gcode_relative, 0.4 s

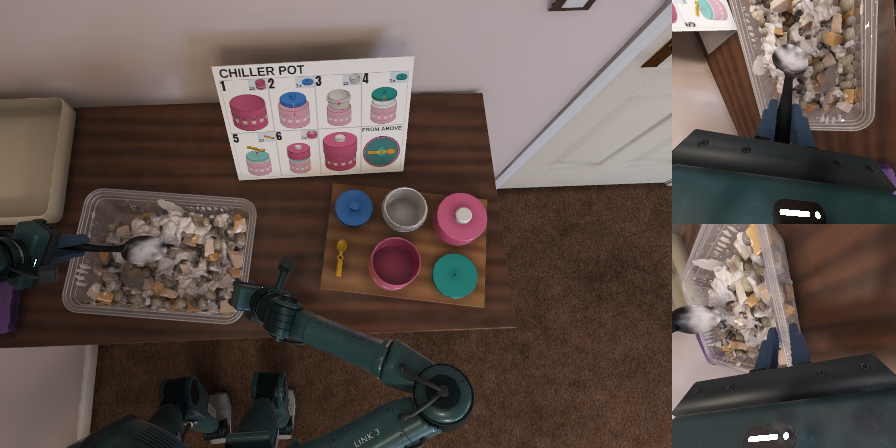R 396 -163 948, 41 50 -77, -11 -81 -58, 16. L 472 123 1090, 33 -31 -89, -73 51 -45, 19. Base. Camera 263 -361 1904, 26 -1 -97, -6 -100 0

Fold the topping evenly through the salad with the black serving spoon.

T1 G91 G1 X0.0 Y0.0 Z0.0 A0.0 B0.0 C0.0 S0.0
T2 G91 G1 X-41.0 Y4.3 Z14.1 A13.3 B15.2 C32.7 S9.3
